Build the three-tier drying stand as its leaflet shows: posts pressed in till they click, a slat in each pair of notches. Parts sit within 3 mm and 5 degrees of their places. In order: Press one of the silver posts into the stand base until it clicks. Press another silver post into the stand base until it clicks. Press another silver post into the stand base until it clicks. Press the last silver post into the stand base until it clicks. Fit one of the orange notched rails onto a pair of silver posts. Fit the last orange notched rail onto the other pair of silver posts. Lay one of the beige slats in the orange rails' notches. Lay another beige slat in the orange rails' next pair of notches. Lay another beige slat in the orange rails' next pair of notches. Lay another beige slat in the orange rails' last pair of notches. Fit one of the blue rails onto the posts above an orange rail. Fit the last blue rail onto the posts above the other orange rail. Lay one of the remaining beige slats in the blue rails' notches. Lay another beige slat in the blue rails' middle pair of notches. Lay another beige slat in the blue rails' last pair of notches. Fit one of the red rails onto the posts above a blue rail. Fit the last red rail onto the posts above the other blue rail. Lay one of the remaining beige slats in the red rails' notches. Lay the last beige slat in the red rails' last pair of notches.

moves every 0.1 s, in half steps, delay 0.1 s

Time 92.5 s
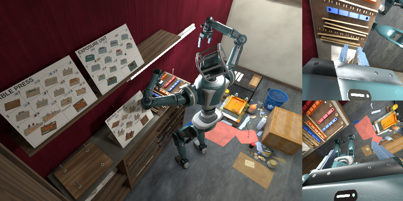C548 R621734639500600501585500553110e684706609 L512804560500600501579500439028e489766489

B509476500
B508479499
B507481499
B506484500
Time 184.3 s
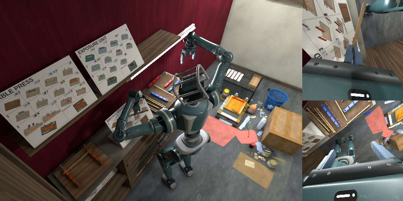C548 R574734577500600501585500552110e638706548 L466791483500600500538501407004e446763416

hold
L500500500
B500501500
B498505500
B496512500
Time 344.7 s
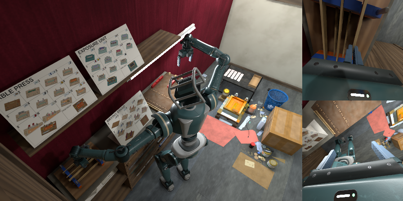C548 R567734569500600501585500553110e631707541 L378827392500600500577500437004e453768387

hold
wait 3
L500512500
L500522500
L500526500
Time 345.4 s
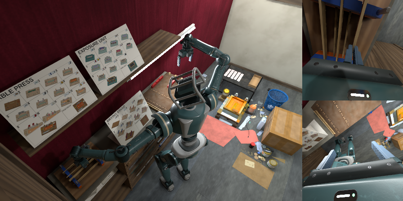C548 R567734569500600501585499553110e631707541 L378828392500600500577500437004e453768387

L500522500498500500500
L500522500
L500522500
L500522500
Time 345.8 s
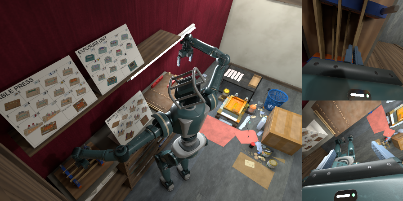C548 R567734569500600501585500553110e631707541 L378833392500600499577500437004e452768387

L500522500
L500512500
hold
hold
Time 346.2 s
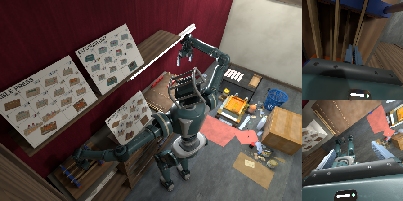C548 R567734569500600501585499553110e631707541 L378837392499600499577500437004e452768388

L500500500500500500514
hold
L498500500
hold
hold
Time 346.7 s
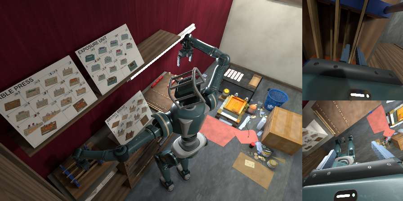C548 R567734569500600501585499553110e631707541 L378836392499600499577500437018e452768388

hold
L505484505
L515466511500500500507
L534448527
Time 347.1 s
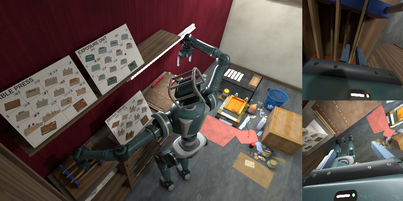C548 R567734569500600501585499553110e631707541 L378835393500600499577500437018e452768388

L555438550500500500511e542498456
L576434568e550502455
L590438579500500500504
L598444586
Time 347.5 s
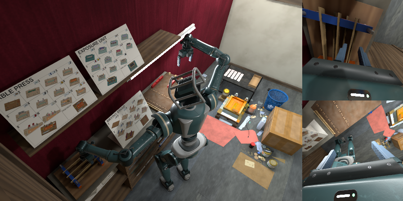C548 R567734569500600501585499553110e631706541 L388823402499600499577500437035e460767380

L600452587
L591464581e516502488
L581474573e505506497
L558482553
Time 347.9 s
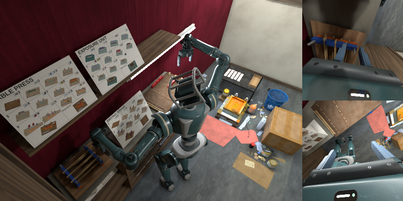C548 R567734569500600501585499553110e631706541 L408813420498600499577500437038e467766374

L538490535
L518496517
L508500507
hold
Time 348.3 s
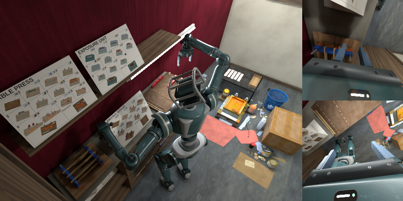C548 R567734569500600501585499553110e631706541 L417810428499600499577500437038e467766374

hold
hold
B501498500
B502494500
B504489500
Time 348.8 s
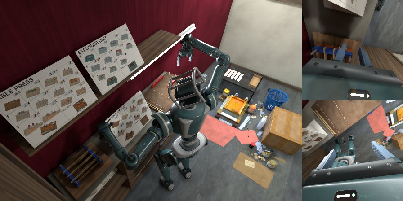C548 R567734569500600501585499553110e631706541 L417810429499600500577500437038e468766374

B505484500
B507480499
B508476499
B510473499
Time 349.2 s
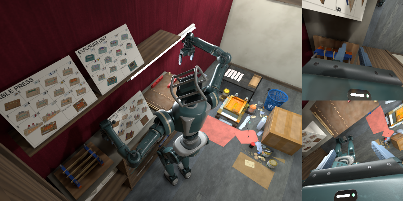C548 R571734574500600501585499552110e635706546 L421810434500600500577500437038e472766379

B511469500
B512466500
B512464499
L500500500 B513463499
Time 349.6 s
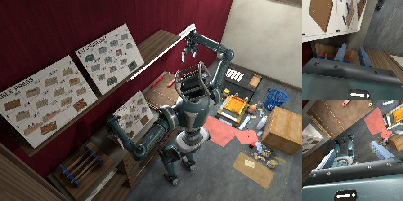C548 R580734585500600501585499552110e644706556 L430810444500600500577500436038e480766390

B514462499
B514462500
B513462499
B513462499
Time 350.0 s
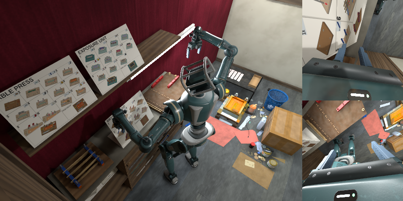C548 R591734599500600501585499552110e654706570 L440811458500600500577500436038e490766404

B513463499
B513464500
B512467500
B511470499
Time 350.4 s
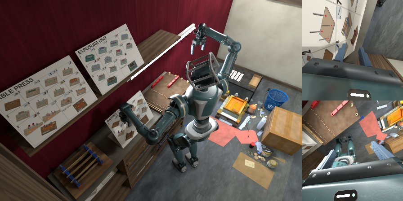C548 R601734612500600501585500552110e665706582 L451810472499600499577500436038e500766417

B509474499
B508477499
B506481500
B505485500
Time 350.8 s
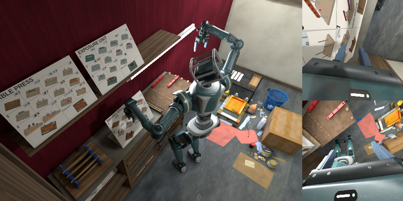C548 R609734621500600501586500552110e673707592 L458810481499600499577500436038e508766426

B504489500
B502494500
hold
hold
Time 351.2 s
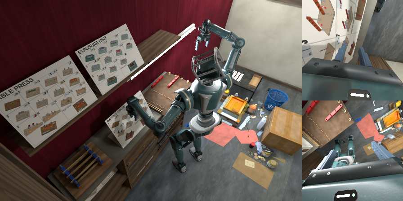C548 R613735625500600500586500552110e676707596 L462810486499600499577500436038e511766431

hold
hold
hold
hold
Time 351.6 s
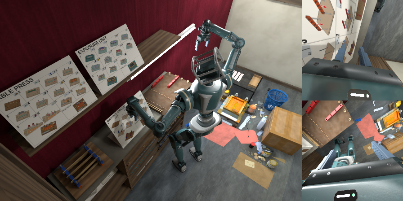C548 R613734625500600501586499552110e676706596 L461811485499600500577500436038e511766430

hold
L509500512
L523500530500500502500
L540500553
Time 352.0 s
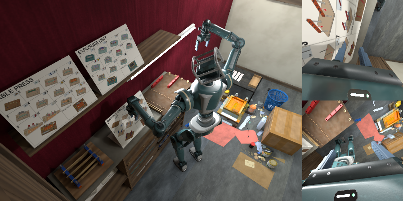C548 R613734625500600501586499552110e676706596 L463810487499600500577500436038e511766430

L555500572503500503500
L569500591505498503500e468506523
L578498602505498503500e455506539
L583498609503500505500e442502552
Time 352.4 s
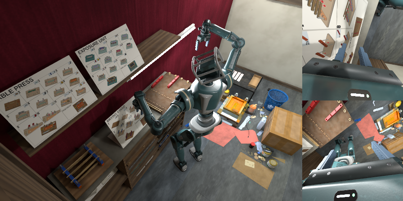C548 R613734625500600501586499552110e676706596 L475810503497600502577503437038e507766433

L583500609503500505500e432500570
L583500609505500503500
L581500609505498503500
L581500609505498503500
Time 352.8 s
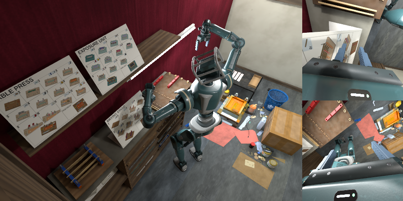C548 R613734625500600501586499552110e676706596 L493810526493600504577508437038e493767448

L580500613505500505500
L573500615505500505500e449502659
L563500619505498505500e466498663
L547502627505498505500e485500655
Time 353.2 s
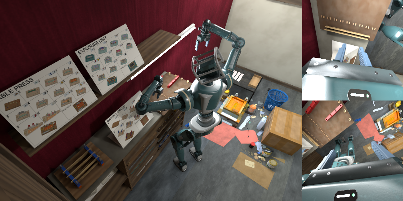C548 R613734625500600501586499552110e676706596 L509810551490599507577512437038e479768478

L531508632507498505500e501504645
L519522633507498505500e516508628
L511536631505498505500e523512614
L507550632505500505500
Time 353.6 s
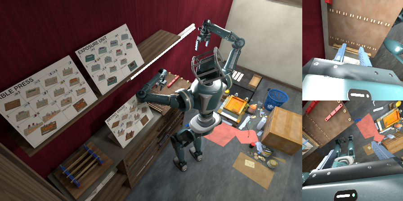C548 R613734625500600501586499552110e676706596 L515813578486599510577517439038e479768509

L504554630508500507500
L504552630508498507500
L504544630508498507500
L505540634508500507500
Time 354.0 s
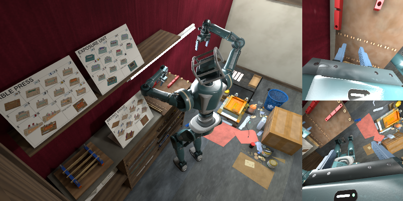C548 R613734625500600501586499552110e676707596 L517824605482597513577522440038e487772531

L504538630508500507500
L504534618506498507500
L502528600505498505500
L498522572505500503500
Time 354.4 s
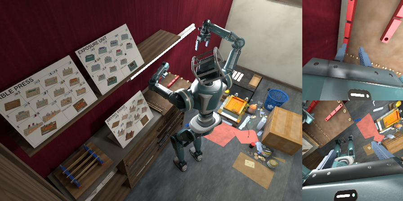C548 R613734625500600501586499552110e676707596 L519832631478596516577527442038e502776551

L495518542
L494510520
L495502505502500502500
hold
